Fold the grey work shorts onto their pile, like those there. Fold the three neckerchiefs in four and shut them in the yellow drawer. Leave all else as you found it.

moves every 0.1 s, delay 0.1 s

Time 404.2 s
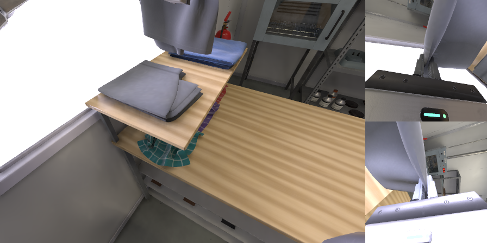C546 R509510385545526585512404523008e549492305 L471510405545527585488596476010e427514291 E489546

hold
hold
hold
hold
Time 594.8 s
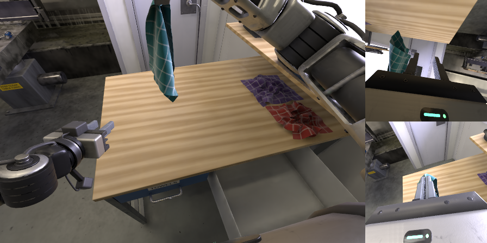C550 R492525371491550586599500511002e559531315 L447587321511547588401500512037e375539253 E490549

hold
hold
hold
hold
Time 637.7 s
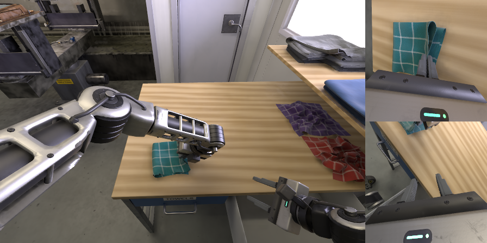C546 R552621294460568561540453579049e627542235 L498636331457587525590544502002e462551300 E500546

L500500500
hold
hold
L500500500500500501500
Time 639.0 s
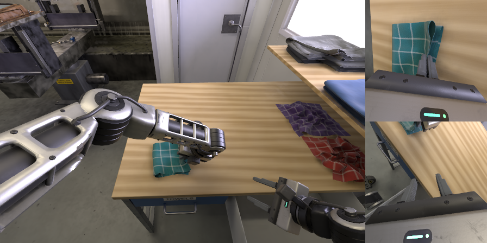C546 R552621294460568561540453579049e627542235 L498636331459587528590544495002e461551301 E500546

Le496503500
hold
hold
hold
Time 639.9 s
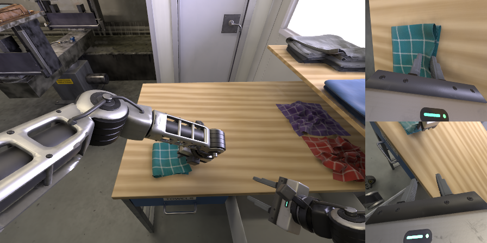C546 R552621294460568561540453579049e627542234 L499635330460587530589544491022e460551301 E500546

hold
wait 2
L506496499500500500503
L511492498500500499506
L511486498500498497500
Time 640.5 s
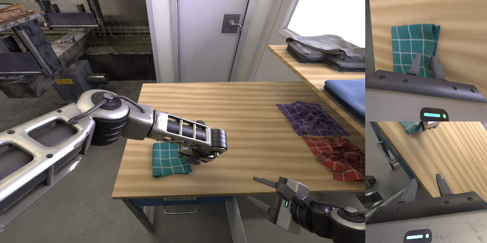C546 R552621294460568561540453579049e627542234 L500634330460587530589544491028e460551301 E500546

L506482499499496494505
L499479500499494490500
L494479500500493487503
L490485500500494487500
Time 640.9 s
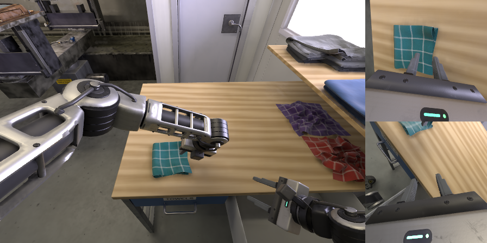C546 R552621294460568561540453579049e627542234 L502626329468591527594534497036e457547303 E500546

L487493501500496488500
L483499501500498488500
L480501502500499488503
L475503502500500489500
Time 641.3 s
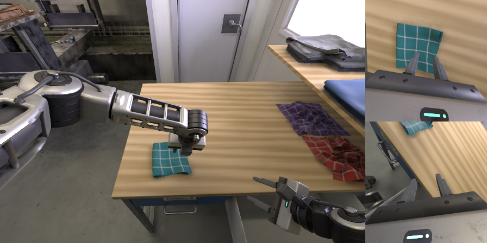C546 R552621294460568561540453579049e627542234 L496624330484595526599516502039e441543305 E500546

L473504502500500490500
L475505501500500492500
L481505501500500494500
L490503500500500497500
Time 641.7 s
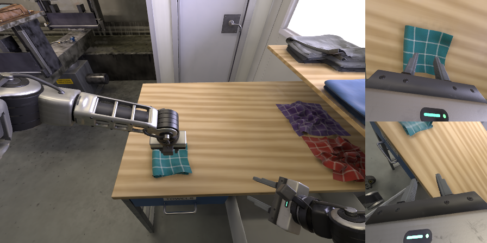C546 R552621294460568561540453579049e627542234 L485625331497596526600502502039e424543302 E500546

L497502500
hold
L500500500
L499501500
L499508501
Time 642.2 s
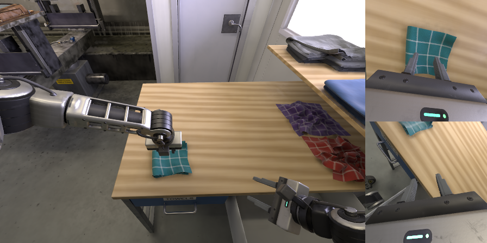C546 R552621294460568561540453579049e627542234 L484626331499597526600501502039e420544301 E500546

L499516503
L499519503
L499519503
L499519503
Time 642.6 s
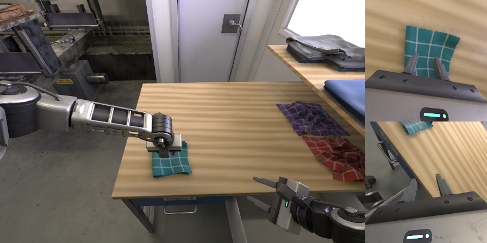C546 R552621294460568561540453579049e627542234 L483631332499597526600501502039e421547301 E500546

L499518503
L499511502
hold
hold
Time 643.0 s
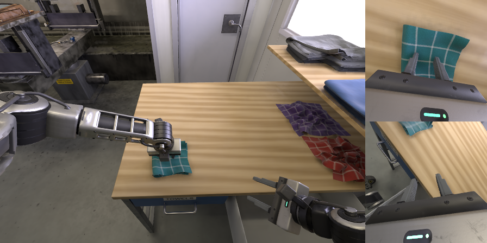C546 R552621294460568561540453579049e627542234 L483638333499597526600501502039e422551300 E500546

hold
R501500499501500500500 L503500500500502500500e502498501
R502500498502499499503 L507500500500504499500e505497502
R504501496502499498500 L512500500501507499500
R504502495503499497500 L516500500502509500500
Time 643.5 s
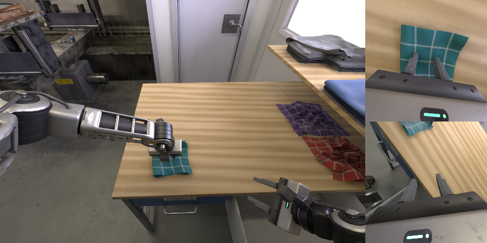C546 R552621293460568562539452578052e627541234 L484638333500597526600500499039e423550301 E500546

R505502494504499497500 L520500500502511500500
R506502493505499497500 L522500500501513500500
R506502493505499496500 L523500499501514499500
R505502494505499496503 L523500499502513499500
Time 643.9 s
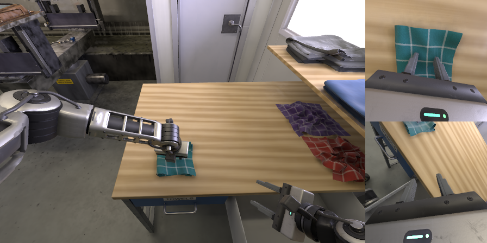C546 R554622291462566565536446576052e627541233 L492638333505596528599500483039e428551302 E500546

R504502494504499497500 L523500499502513499500
R505502493504499497500 L524500499502513500500
R504503493505498496500 L524500499502513500500
R504503494505499496500 L524500498502514499500
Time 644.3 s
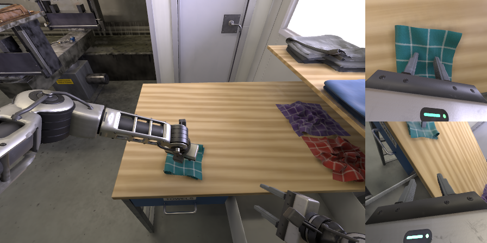C546 R556623288464563569532439573055e627540232 L502638332511595529594500465039e434552302 E500546

R503503494504499497500 L523500498502514498500e514499502
R503502494504500496500 L524500498502513498500
R504503494504500496500 L525500497502513498500
R503503494504500496500 L525500497502513498500
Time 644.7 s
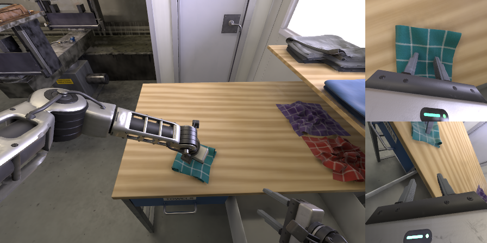C546 R558624285467561572527433569055e627541232 L512638331518594529584500446039e440551303 E500546

R503503494504500496500 L524500497502513498500
R503503494504500496500 L524500497502513498500
R503503495504500496500 L525500496502513498500
R502503495505500496500 L525500496502513498500
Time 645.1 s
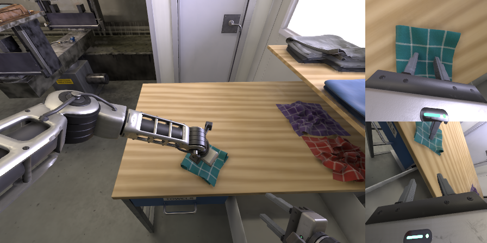C546 R559625282471558576523427565055e627543231 L523638330526593527572500431039e446552303 E500546

R502504495504500496500 L524500496502513498500
R502504496504500496500 L523500496502513498500
R502504497504500495500 L523500495502513498500
R502504497504501495500 L523500495502513498500
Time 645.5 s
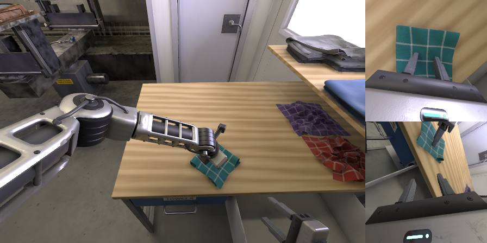C546 R560626281474555580518422560055e626546231 L533638328534591524558500418039e452554302 E500546

R502505498504501495500 L522500495501513497500
R502505498503501495500 L522500495501513497500
R502505498503501494500 L522500496501513498500
R502505498503501494500 L522500495500513498500
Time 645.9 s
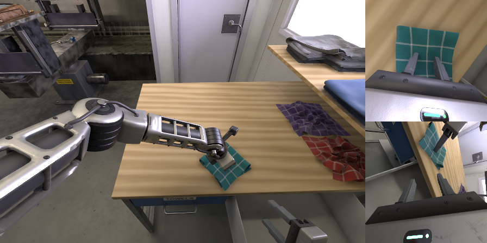C546 R561628280479552583513418555055e625551231 L543638326541589519541500409039e458555300 E500546

R502505499503501495500 L522500494500514497500
R502505500503501495500 L521501494501514497500
R501505499503501494500 L520501493501513498500
R501506499503502494500 L519501491501513498500
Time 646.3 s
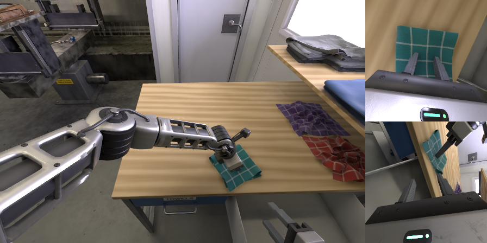C546 R562630279484550585507414551055e624555230 L552638323547587510522499402039e464559297 E500546

R501508500503502495500 L518501490501513498500
R501509501503502495500 L517501489500512498500
R499510504502502495500e494514504 L515501485500509498500
R498510506502502496500 L512501482500506498500
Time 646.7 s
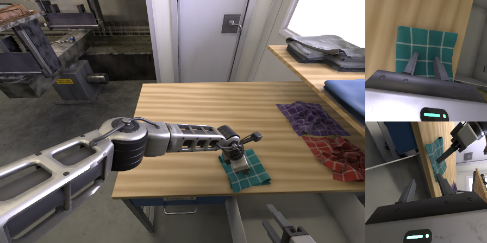C546 R562634279490547588501412547055e622560230 L560638319551586502504500400039e470562293 E500546

R497509506501501497500 L508501483500504499500
R497507504501501498500 L505501487
R499504503 L503501493500501500500
hold
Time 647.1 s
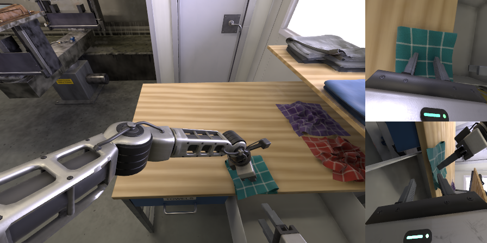C546 R561637281495545589497411545055e619566231 L563638313553585498497500400039e472563292 E500546

R500500500 L500501499
hold
E498501
E482509
E453522
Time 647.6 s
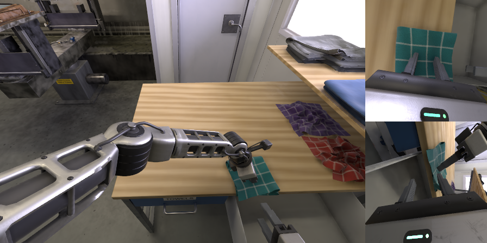C546 R561638281495545589497411545055e619566231 L564638312553585498497500400039e472563292 E500546

E424534
E409541
E417537
E444525
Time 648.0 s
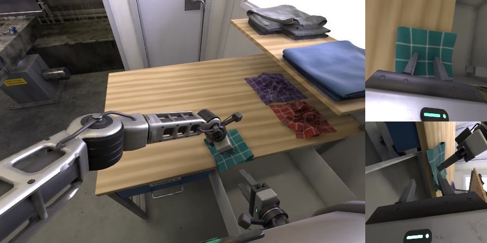C553 R545635297473545585486411543055e614564263 L541635327552585512522500402039e457560285 E485552

hold
hold
hold
hold
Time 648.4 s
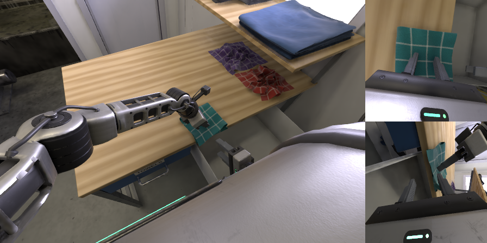C558 R532634306457545578478411540055e606562286 L521634335548585521540500408039e447559277 E474557

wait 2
R499501502
R498502503
R496502506
R495503508
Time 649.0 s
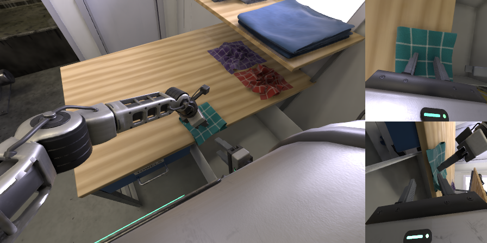C558 R531634307457545578478411539055e605563286 L521634335548585521541500409039e447559277 E474557

R494503509 L500502499
R493503510
R493503511 L500502498
R493503512
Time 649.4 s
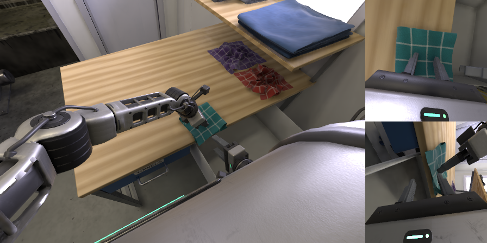C558 R529635311457545578478411539055e604564287 L521634335548585521541500409039e447559277 E474557

R494502512 L500502498
R493502512 L500502498
R493502512 L501502498
R493501512500500500493 L501502497
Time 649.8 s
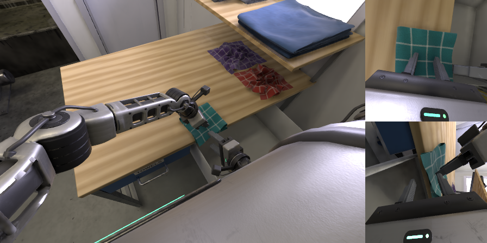C558 R526636316457545578478411539055e603565288 L521634334548585521540500409039e446559277 E474557

R494500511 L501502496
R496499509500500500463 L500502497
R499497504 L500502498
R502496498500500500481 L500501499
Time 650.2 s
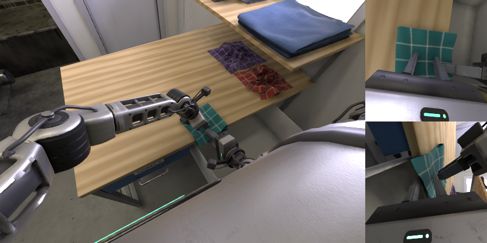C558 R523637320457546578478411540016e602565290 L522634333548585521540500409039e446558277 E474557

R502495497 L499499500
R502499498 L498497501
hold
hold
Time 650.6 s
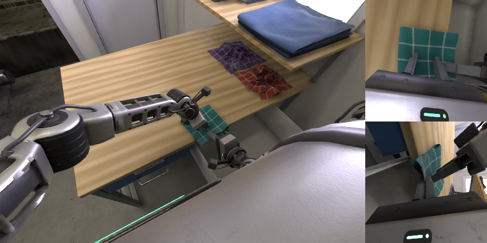C558 R524635319456545578478410539004e602565289 L522633333548585521541500409039e445558277 E474557

hold
hold
R501502498
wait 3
R501500499 L500496500
R501498499498500499500 L499491500
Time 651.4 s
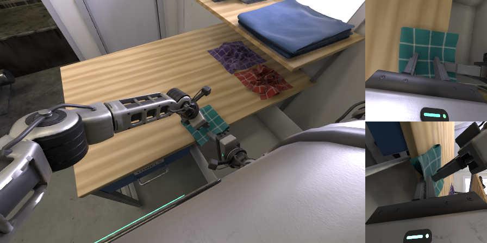C558 R524635319456544578478410539004e602565289 L522633333548585521541500409039e445558277 E474557

R501495499 L496485500
R500492499 L494481500
R500490499499500499500 L491479500500499500500
R501489498 L489479499e483482505
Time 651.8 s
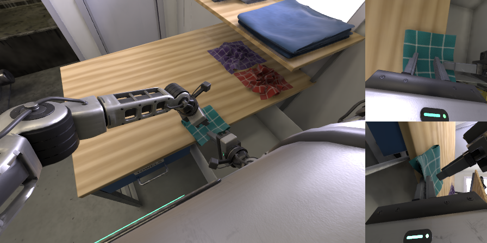C558 R524632319457546577477411541003e604562290 L520626333548585521541500409039e440552279 E474557

R503489497498499499500 L486481498500497500500
R504489495498498499500 L482484497500496500500
R506489493498498499500 L478485497500495500500
R508490490498498499500 L475486497500495500500
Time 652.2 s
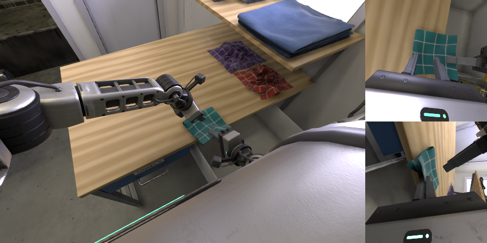C558 R525627317456549575475413542003e606557290 L513618332547585524545500411039e430545280 E474557

R510490490498498499500 L474488496500496500500
R510491490498498499500 L473489496500496500500
R510492490498499499500 L473490495500495500500
R511494490498499499500 L474491495500495500500
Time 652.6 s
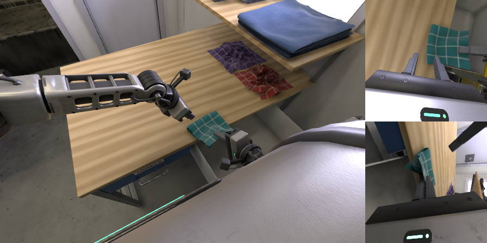C558 R529624313455552573473415544003e609552290 L503613331546585527550500414039e422541279 E474557

R513495491497499498500 L473491495500495499500
R514496491496499498500 L472491496500495499500
R516496491495499498500 L471492496501495499500
R518497492495499498500 L472493495501495499500
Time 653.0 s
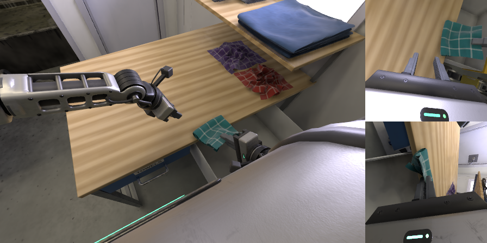C558 R534621309455556570470417548003e612545289 L491609329544584531557500418039e411537274 E474557

R518498493495499498500 L472493494501495499500
R518498494495499497500 L473493495501495499500e478490485
R518498496496499497500 L475494494501496498500
R517499498495500498500 L478495494500496498500
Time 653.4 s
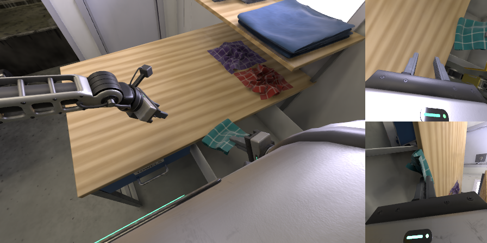C558 R542620306456563565467422553003e614535289 L479606327543583536563501422039e401534268 E474557

R514501501494502499500 L481495494500496499500
R512501504494504499500 L484495494501497500500
R512502505493507500500 L486496493501498499500
R512502505492509500500 L486497493
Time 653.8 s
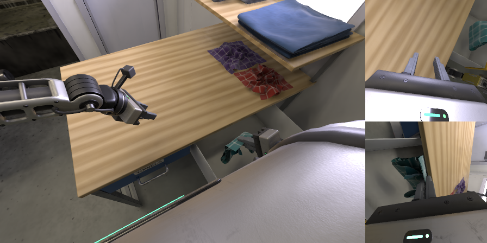C558 R548620306459568560467427560003e614527289 L471604324542582539567500426039e394533262 E474557

R512503506492510500500 L487497494501499499500
R512503506492510500500 L488497494
R512504505492510500500 L489497494501498499500
R512505504492509501500 L489497494
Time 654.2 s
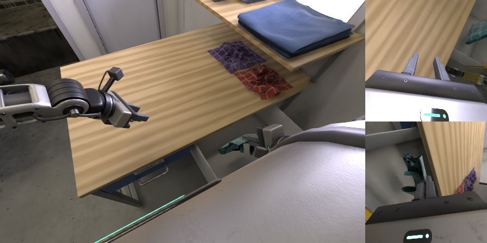C558 R553621308467575557476435572003e614523289 L465602322543581540568500427039e389532257 E474557

R512505505492509501500 L490498495
R512505506491510500500 L490498495500499499500
R512505505491510500500 L490498495501498499500
R512506504492509500500 L491498495
